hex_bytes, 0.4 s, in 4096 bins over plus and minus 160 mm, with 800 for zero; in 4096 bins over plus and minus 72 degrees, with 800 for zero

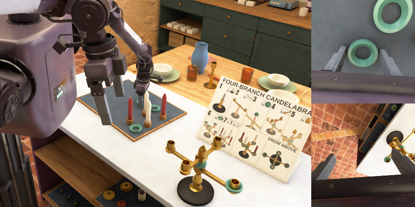R -72 371 591, 19 98 -3, 13 0 99, 110. L -19 840 1384, 0 100 0, -20 -1 -98, 65. Base. Camera 866, 3 52 85, 100 -6 0

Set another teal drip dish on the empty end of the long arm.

8008008008008008000008047FD7F2805802800949800800800
